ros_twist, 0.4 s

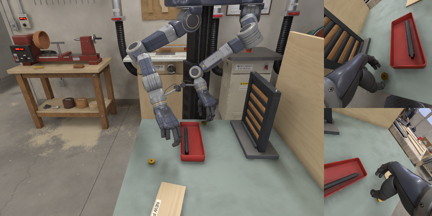R 417 -494 104, -1 1 -100, 100 6 0, 47, tips 15 15 124, 24 78 126, 7 78 126, -10 40 66, -21 40 59. L 268 -215 50, 0 0 -100, -100 -1 0, 47, tips 15 -16 124, 23 -78 125, 6 -78 125, -10 -41 66, -22 -39 59. Base. Camera 973 -790 578, -80 37 -47, 44 90 -3

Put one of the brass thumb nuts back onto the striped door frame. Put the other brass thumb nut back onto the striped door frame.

right_twist: {linear: {x: -0.027, y: -0.174, z: -0.108}, angular: {x: -0.01, y: -0.01, z: -0.42}}
right_gripper: {position: 0.048}
right_thumb: {thumb_x: 0.000, thumb_y: 0.000, thumb_z: 0.000}
right_index: {index_x: 0.000, index_y: 0.000, index_z: 0.000}
right_middle: {middle_x: 0.000, middle_y: 0.000, middle_z: 0.000}
right_ring: {ring_x: 0.000, ring_y: 0.000, ring_z: 0.000}
right_little: {little_x: 0.000, little_y: 0.000, little_z: 0.000}
left_twist: {linear: {x: 0.000, y: 0.000, z: 0.000}, angular: {x: 0.00, y: 0.00, z: 0.00}}
left_gripper: {position: 0.047}
left_thumb: {thumb_x: 0.000, thumb_y: 0.000, thumb_z: 0.000}
left_index: {index_x: 0.000, index_y: 0.000, index_z: 0.000}
left_middle: {middle_x: 0.000, middle_y: 0.000, middle_z: 0.000}
left_ring: {ring_x: 0.000, ring_y: 0.000, ring_z: 0.000}
left_little: {little_x: 0.000, little_y: 0.000, little_z: 0.000}
cmd_vel: {linear: {x: 0.000, y: 0.000}, angular: {z: 0.000}}
